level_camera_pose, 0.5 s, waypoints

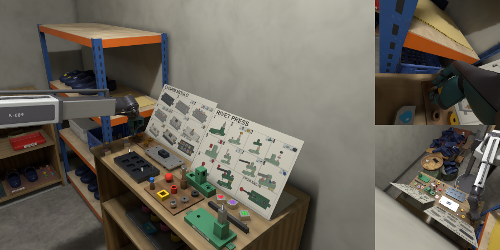R -282 660 1385, 0 100 -1, 0 1 100, 20, tips 15 30 122, 24 65 123, 6 65 123, -8 31 78, -18 32 70. Base. Camera 704, 0 40 91, 100 -1 0
R429665596500600499500501600020t500500500i500500500m500500500r500500500l500500500 B500500500

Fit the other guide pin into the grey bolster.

R429666596500600499500501600010t500504500i500495499m500495500r500500499l500501500
